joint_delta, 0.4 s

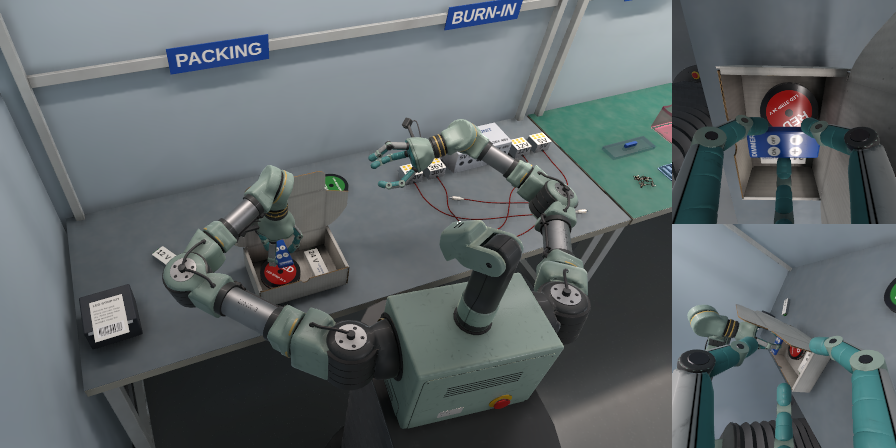R joints 81 34 -69 80 -65 65 -72, 586 -11 1051, 4 94 -34, -3 -34 -94, 65, tips 0 -41 147, 35 20 147, -36 21 146. L joints 83 52 -72 109 -137 130 48, 469 281 916, 0 0 -100, 78 62 0, 48, tips 0 30 146, 26 -13 145, -32 -18 147. Torso joints 285. Base. Camera -418 411 2006, 64 -20 -74, -24 -97 5

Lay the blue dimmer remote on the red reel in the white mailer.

R499500500499500500499499t500500500i500500499m499500500 L471503509499489485500485t500496499i496499499m509506498 T501 B500500500
